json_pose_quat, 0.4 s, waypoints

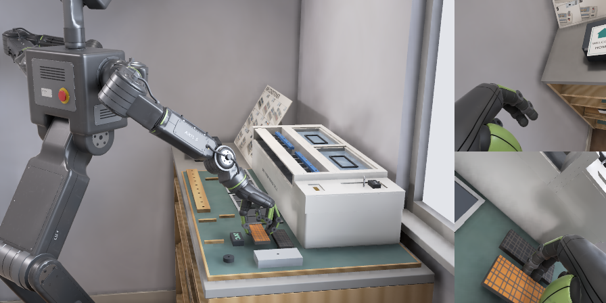R 63 -660 46, -6 -6 -100, 72 -70 0, 36, tips 15 21 124, 24 71 125, 6 72 125, -10 40 63, -21 39 56. L 408 249 250, 1 1 -100, -100 1 -1, 47, tips 15 -16 125, 24 -78 126, 6 -78 126, -10 -40 66, -21 -39 59. Base. Camera -1101 -1437 639, 77 58 -26, 61 -80 1
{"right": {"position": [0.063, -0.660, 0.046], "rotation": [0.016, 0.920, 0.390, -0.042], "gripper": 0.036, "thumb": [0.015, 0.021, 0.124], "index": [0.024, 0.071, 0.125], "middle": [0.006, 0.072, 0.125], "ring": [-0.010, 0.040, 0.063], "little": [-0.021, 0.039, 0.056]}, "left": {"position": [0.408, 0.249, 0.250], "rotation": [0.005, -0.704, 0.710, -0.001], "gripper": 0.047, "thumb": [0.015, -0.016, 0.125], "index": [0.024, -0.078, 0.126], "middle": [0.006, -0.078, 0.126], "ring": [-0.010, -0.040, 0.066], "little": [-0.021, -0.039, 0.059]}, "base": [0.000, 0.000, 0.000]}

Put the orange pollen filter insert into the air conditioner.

{"right": {"position": [0.071, -0.653, 0.136], "rotation": [0.017, 0.918, 0.394, -0.038], "gripper": 0.021, "thumb": [0.016, 0.034, 0.122], "index": [0.023, 0.064, 0.123], "middle": [0.006, 0.066, 0.123], "ring": [-0.010, 0.040, 0.059], "little": [-0.021, 0.040, 0.053]}, "left": {"thumb": [0.015, -0.015, 0.125], "index": [0.024, -0.079, 0.126], "middle": [0.006, -0.079, 0.126], "ring": [-0.009, -0.040, 0.065]}}
